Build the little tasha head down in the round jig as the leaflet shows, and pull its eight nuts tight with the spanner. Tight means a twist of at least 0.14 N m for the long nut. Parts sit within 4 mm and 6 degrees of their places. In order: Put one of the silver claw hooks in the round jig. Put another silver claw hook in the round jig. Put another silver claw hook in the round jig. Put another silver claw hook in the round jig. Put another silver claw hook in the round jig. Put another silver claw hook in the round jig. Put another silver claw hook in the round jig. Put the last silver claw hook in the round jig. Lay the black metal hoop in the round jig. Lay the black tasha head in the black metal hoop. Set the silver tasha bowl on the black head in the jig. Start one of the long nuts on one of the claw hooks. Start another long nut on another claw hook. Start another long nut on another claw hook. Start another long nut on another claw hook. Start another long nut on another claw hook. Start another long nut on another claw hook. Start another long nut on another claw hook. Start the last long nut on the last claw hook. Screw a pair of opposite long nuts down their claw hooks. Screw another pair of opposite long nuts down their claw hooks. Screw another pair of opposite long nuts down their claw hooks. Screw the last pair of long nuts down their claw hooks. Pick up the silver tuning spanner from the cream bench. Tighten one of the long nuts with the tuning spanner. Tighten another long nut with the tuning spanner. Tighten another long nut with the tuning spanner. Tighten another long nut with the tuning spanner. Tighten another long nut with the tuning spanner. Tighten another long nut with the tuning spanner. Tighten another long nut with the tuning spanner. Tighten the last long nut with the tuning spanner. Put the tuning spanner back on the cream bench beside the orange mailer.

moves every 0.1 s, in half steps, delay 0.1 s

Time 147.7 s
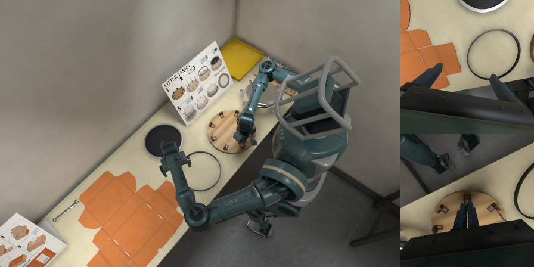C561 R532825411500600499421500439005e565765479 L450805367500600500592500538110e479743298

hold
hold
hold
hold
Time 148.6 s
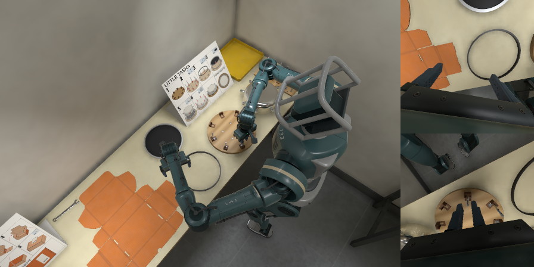C561 R532819411500600499419499442020e565762480 L450805367500600500592500538110e479743298

R528474588501568498500
R533492606501584498500
R535502614500590500500
R535502617502590501500e621480546
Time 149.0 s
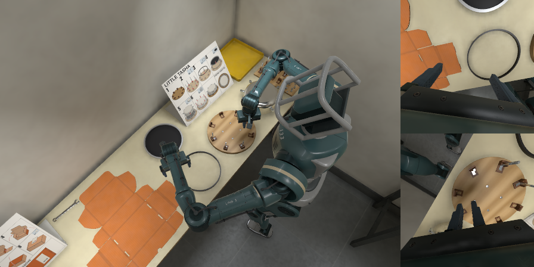C561 R538814432500600499400500494020e581759491 L450805367500600500592500538110e479743298

R535502617501592498500
R534500616501592498500
R535500617501592498500
R535500617501592498500
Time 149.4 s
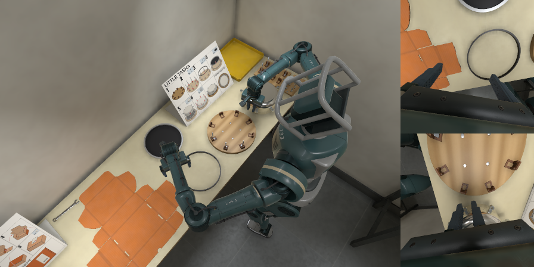C561 R546814458500600500420500560020e607755499 L450805367500600500592500538110e479743298

R536502615500592500500
R535502614502590501500
R534500616503590499500
R534500616501590498500
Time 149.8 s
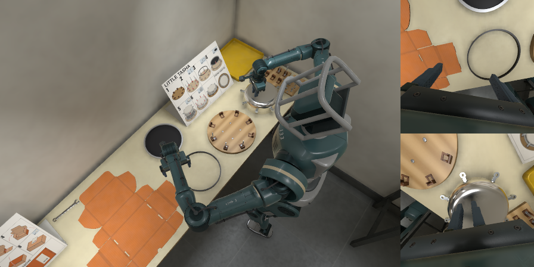C561 R554814484500600500479500598020e626751498 L451805367500600500592500538110e479743298

R535500617500590500500
R535500617502592501500
R535502617503592499500
R535502617501592498500e506492499
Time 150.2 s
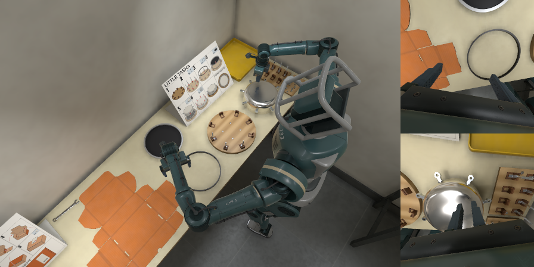C561 R561814511500600500548500588020e635749497 L451805367500600500592500538110e479743298

R534500616502590501500e493494503
R531500612502588501500e485500504
R528508600502578501500
R524514583503564499500
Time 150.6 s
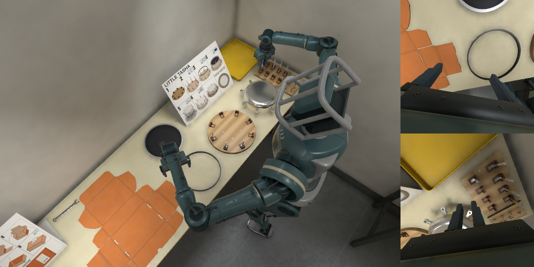C561 R569815536499600500593501537020e634748497 L451805367500600500592500538110e479743298

R515522553501540498500
R505526525500520500500
R499518509
R499506502
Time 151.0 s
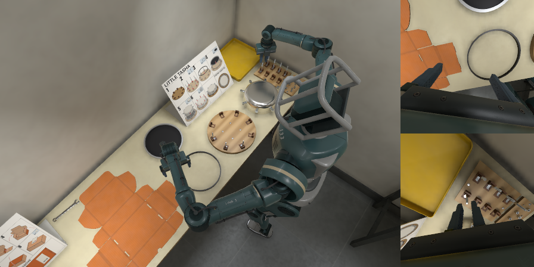C561 R572820546500600499599501511020e629750498 L450805367500600500592500538110e479743298

hold
hold
R498514499
R498530499
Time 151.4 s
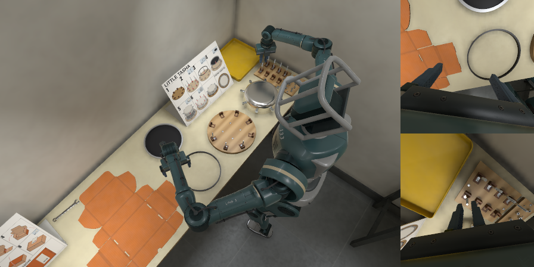C561 R572820546499600500599501511020e629751498 L450805367500600500592500538110e479743298

R500534500503498499500
R500528500
R501516498
R500504500500500500480
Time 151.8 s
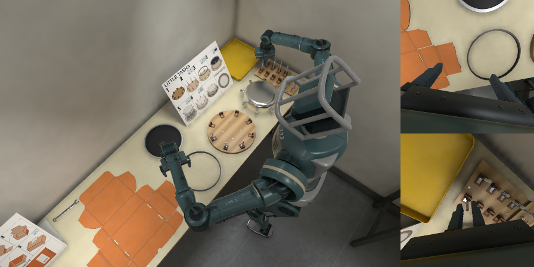C561 R572827546500600501599500512020e628753498 L451805367500600500592500538110e479743298

hold
hold
hold
hold
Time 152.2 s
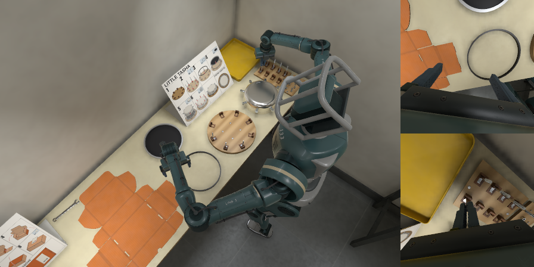C561 R572827546500600501599500512005e627753498 L450805367500600500592500538110e479743298

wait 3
R500478500
R500454500
R500432500
R498418496
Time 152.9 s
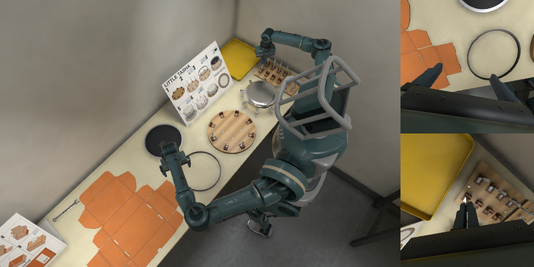C561 R572822546500600501599500512005e629751498 L450805368500600500592500538110e479743298

R487408484500492500500
R473410468498482499500
R450442438498464499500
R429484415498450499500e479494506
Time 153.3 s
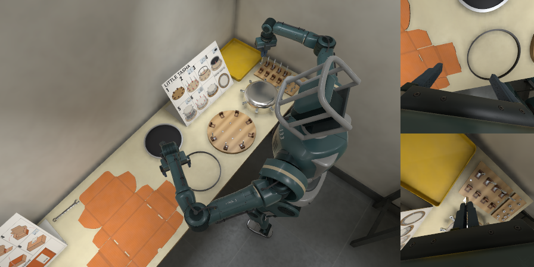C561 R569802542499600501598500519005e631747498 L451805367500600500592500538110e479743298

R420502404498446499500
R418504403500446500500
R421504402500444500500
R421502402498444499500
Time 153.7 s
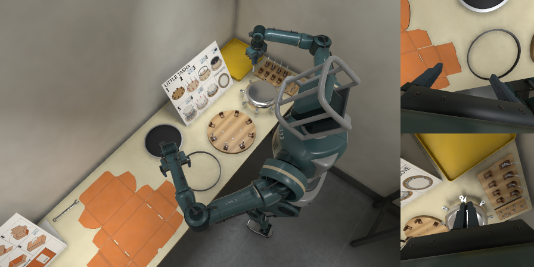C561 R552800522500600501583499555005e625747499 L450805367500600499592500538110e479743298

R420502404498446499500e430506504
R420502404497444501500e425506501
R418502403497444501500e421508496
R420502404500446500500e413508490
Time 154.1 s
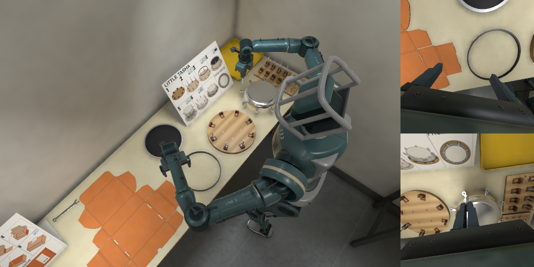C561 R534801500500600501553499585005e610749500 L450805367500600499592500538110e479743298

R420502404500446500500e412506485
R418502403499444502500e409506478
R419500405499444502500e409504471
R420500407500446500500e407504463
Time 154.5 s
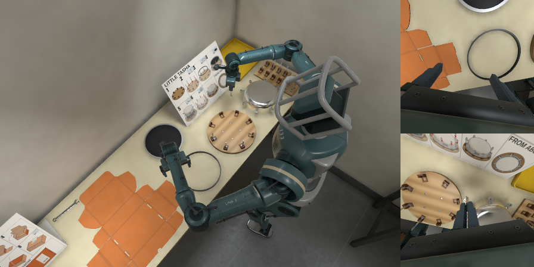C561 R517801478500600500512500599005e590750496 L450805367500600499592500538110e479743298

R420502404498446499500e404500453
R421504405497446501500e408500447
R429514415499452502500e421504445
R441528430501460503500
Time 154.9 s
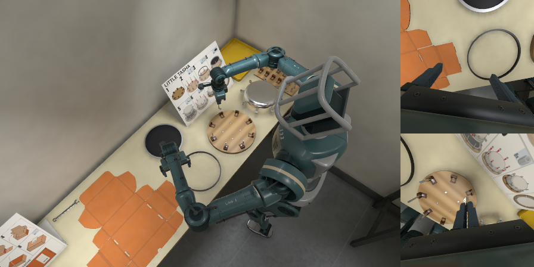C561 R499802457501600500471501596005e569751486 L450805367500600499592500538110e479743298

R464550457499474502500
R485564483500488500500
R496560495
R500542500
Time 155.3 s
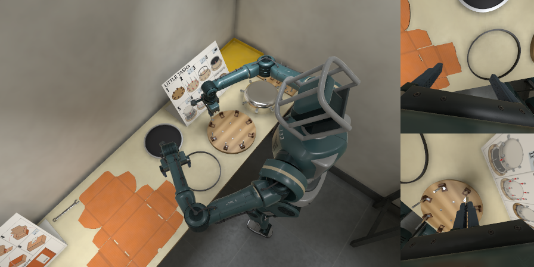C561 R491812447501600500451501587005e559755477 L450805367500600500592500538110e479743298

R502522501
hold
R500500500
hold
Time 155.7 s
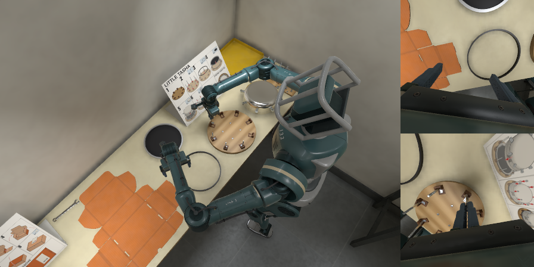C561 R491818446500600500451500587005e560758477 L450805367500600500592500538110e479743298

R500502500
R499516502499500502500
R497530501
R500534500499500502500
R500532500
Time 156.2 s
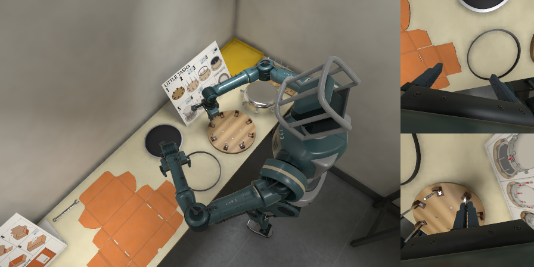C561 R490822446500600499451500587005e560760476 L451805367500600500592500538110e479743298

R500520500
hold
hold
hold
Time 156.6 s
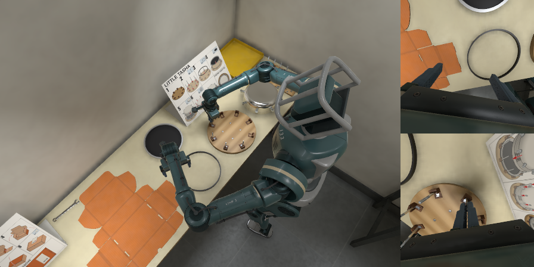C561 R490825446499600499451500587005e560762476 L451805367500600500592500538110e479743298

R500500500500500500515
hold
hold
hold
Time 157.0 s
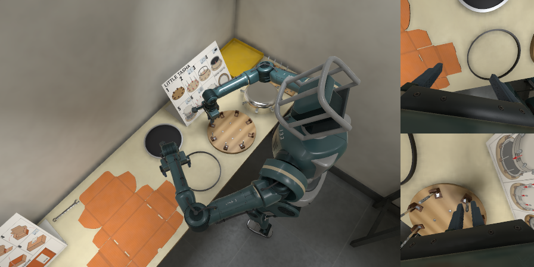C561 R490825446499600499451500587020e560762476 L450805367500600500592500538110e479743298

hold
hold
R500476500
R505450503500504500500e504472512
R526446522500518500500e525472531
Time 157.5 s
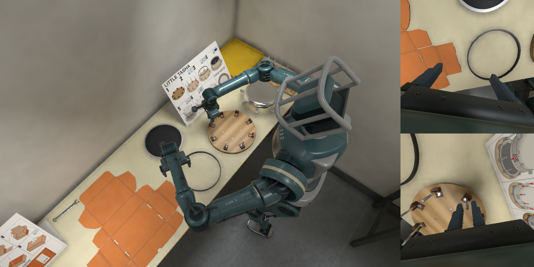C561 R490822446499600499451500587020e560761476 L450805367500600500592500538110e479743298

R555458541500536500500e553482550
R580478560500552500500e577490561
R596492573501564498500
R602500575499568497500
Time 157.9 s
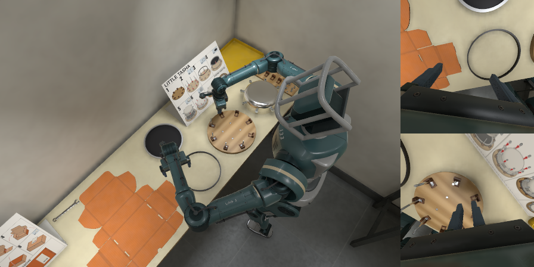C561 R504814457499600500481500598020e571757486 L450805367500600500592500538110e479743298

R601502576498568499500
R602502577500568500500
R603502576501570498500
R602502575499568497500
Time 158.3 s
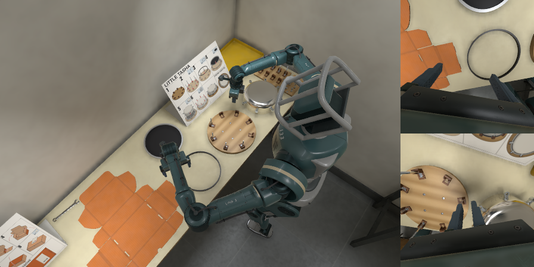C561 R526814474499600500533500594020e596757497 L450805368500600500592500538110e479743298

R601502576498568499500e614476508
R601502576500568500500
R603500576501568498500
R602500575501568498500
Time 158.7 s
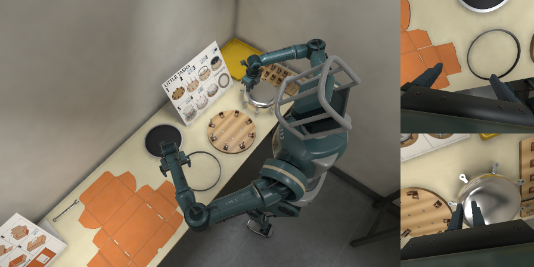C561 R549815491499600500576501565020e622752499 L450805367500600500592500538110e479743298

R601500576500568500500
R601500576500568500500
R601502576500566500500
R599502575500566500500
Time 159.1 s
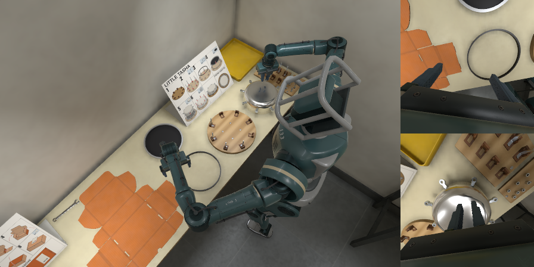C561 R571815509499600500598501518020e643746494 L451805367500600500592500538110e479743298

R601500576500568500500
R601500576500568500500
R598502572501566498500
R590506567501560498500e524492485
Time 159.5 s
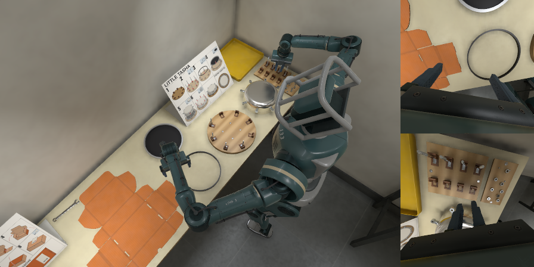C561 R594815526499600501594501466020e655739488 L451805367500600500592500538110e479743298

R575512557500550500500e518500488
R547520538500532500500
R524526518501516498500
R507518504
